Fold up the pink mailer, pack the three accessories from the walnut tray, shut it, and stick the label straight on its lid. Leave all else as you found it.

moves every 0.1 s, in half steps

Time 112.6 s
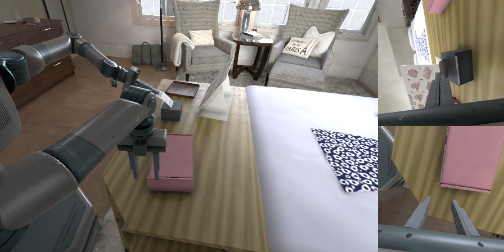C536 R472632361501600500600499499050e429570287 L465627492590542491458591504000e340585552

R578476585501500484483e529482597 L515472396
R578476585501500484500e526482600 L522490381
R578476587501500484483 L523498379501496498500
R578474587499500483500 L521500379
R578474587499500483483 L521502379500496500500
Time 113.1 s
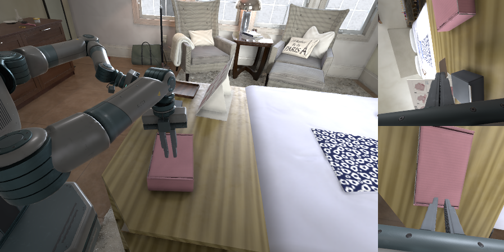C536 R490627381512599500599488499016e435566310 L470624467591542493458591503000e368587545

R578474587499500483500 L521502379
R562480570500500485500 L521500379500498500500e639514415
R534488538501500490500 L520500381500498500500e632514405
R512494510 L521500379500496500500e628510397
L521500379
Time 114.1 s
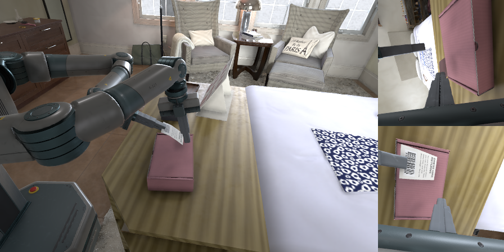C536 R502624394521598500598479499000e436565327 L481626412591542497458591501000e421594498

L520500381
L516500402
L508498442
hold
hold
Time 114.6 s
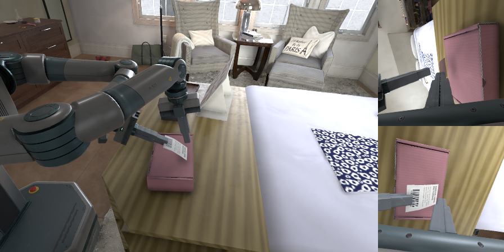C536 R502624394521598500598479499000e436565327 L484626394591542499458591501000e429595479

hold
hold
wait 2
R496494499 L497500501
R494492498
hold
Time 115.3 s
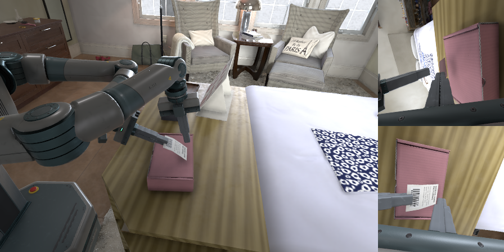C536 R502623394521598500598479499000e436565327 L484626395591542499458591501000e429595480

hold
hold
L488528498
R496504501 L477556499
R487536502e502516492 L471572499e493548496
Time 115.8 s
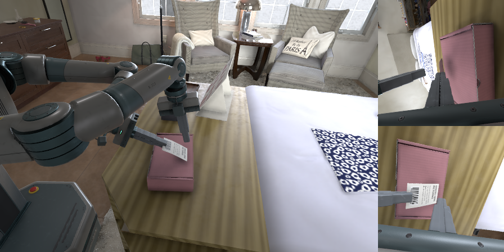C536 R502623394521598500598479499000e436565327 L482631395591542499458591501000e429599479

R477572501 L477564499e492542498
R475596501 L486548498e494530498
R479600502 L492534500
R487580500 L496516499
R492552500
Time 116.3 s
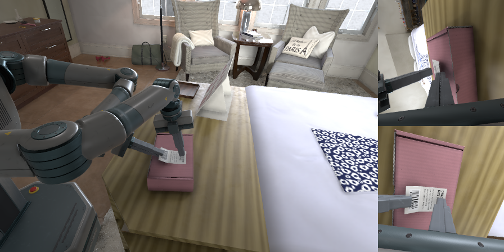C536 R498642395521598500598479499000e437574324 L479642395591542499458591501000e428605479

R496524499
hold
R498508499
hold
hold
L498490499497500501500
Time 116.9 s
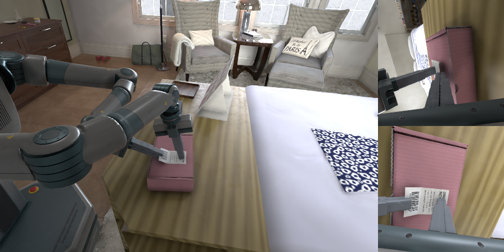C536 R498644395521598500598479499000e437576323 L479642395591542499458591501000e428606479

L498486499497500501513
L498484499
R498504499 L492490500
R498488499 L470486501
R492474500499500502500 L446478506
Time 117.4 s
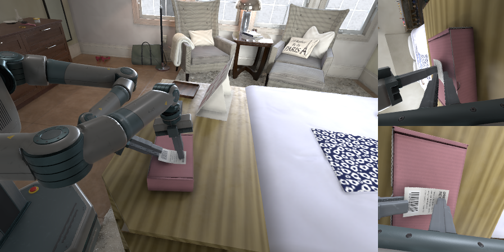C536 R498644395521598500598479499000e437575323 L476639395590543498457590500013e428605479

R463476499501500511500 L442454532
R435490501500500519500 L454432561501498498527e489456555
R444516499500500519500 L468424589e476446585
R468530501 L475430593e467448592
R492526500 L484454566
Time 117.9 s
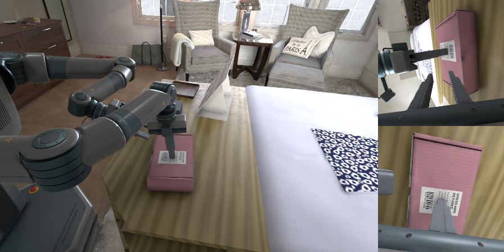C536 R489644395511599500599489499000e437576322 L468627408591542498458591500040e424597492

L491478531
hold
R498506499
R498488499
R492474500499500502500 L500498500
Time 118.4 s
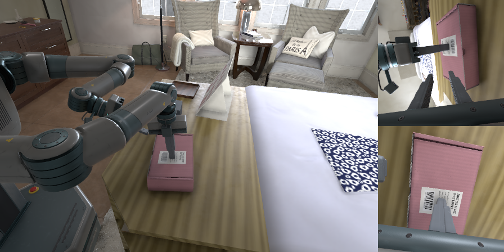C536 R489644395510599500599490499000e437576322 L467624412591542499458591500040e422595496

R465476500501500511500e499486497
R435492499500500519500
R444516499500500519500
R469530499
R492526500
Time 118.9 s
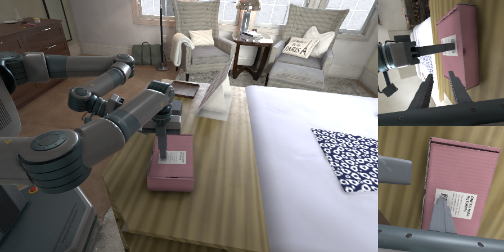C536 R480645395500600500600500499000e437577321 L467624412591542499458591500040e422595496

hold
hold
hold
hold
R498472493
R497436482500502500521
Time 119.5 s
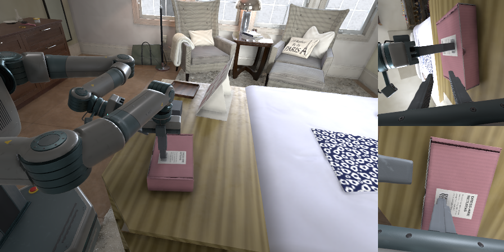C536 R480643394500600500600500499000e437577321 L467624412591542499458591500040e422595496

R498412458
R495414434500500500537e490452445
R496426417e487458433
R497436415e487466435
R497458443
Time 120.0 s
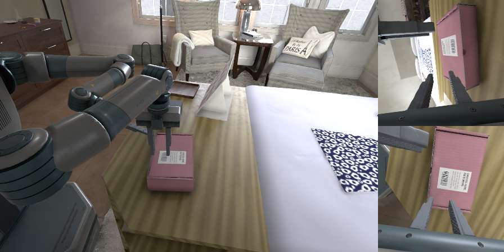C536 R479626379500600500600500498040e435567308 L467624412591542499458591500040e422595496

R498478472
hold
hold
hold
hold
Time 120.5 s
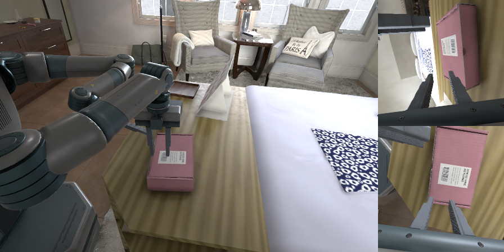C536 R479624377500600500600500499040e434565306 L467624412591542499458591500040e422595496

hold
hold
hold
hold
hold
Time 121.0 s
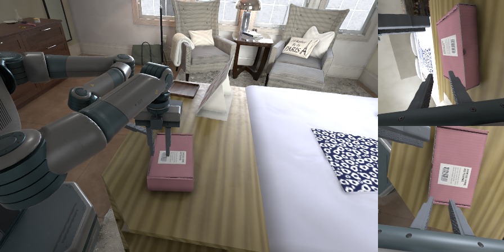C536 R479625377500600500600500499040e434565306 L467624412591542499458591500040e422595496

done
